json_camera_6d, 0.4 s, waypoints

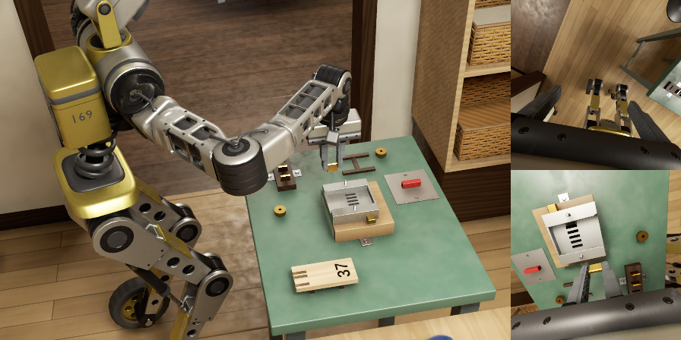R 167 -16 1443, 7 76 65, -99 14 -6, 21. L -113 -467 1713, 8 76 64, 43 56 -71, 110. Camera 1873, -7 -76 -64
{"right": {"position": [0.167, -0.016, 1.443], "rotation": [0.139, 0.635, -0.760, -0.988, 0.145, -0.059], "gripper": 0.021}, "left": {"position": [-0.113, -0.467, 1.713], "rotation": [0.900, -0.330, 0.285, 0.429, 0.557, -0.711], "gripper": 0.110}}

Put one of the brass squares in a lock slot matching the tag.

{"right": {"position": [0.210, 0.036, 1.418], "rotation": [0.140, 0.631, -0.763, -0.987, 0.149, -0.058], "gripper": 0.000}, "left": {"position": [-0.113, -0.467, 1.713], "rotation": [0.899, -0.330, 0.286, 0.430, 0.557, -0.710], "gripper": 0.110}}
